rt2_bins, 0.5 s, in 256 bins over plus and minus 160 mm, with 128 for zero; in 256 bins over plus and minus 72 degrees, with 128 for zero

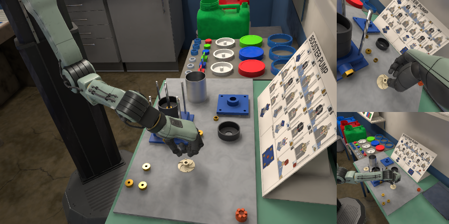R 610 228 882, 0 0 -100, 34 94 0, 14, tips 20 40 147, 30 73 149, 8 73 149, -13 49 78. Base. Camera 1186 -53 1548, -73 31 -61, 48 87 -13

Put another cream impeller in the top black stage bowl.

0 128 128 127 128 128 128 211 127 128 128 127 128 128 128 129 128 128 128 128 128 128 128
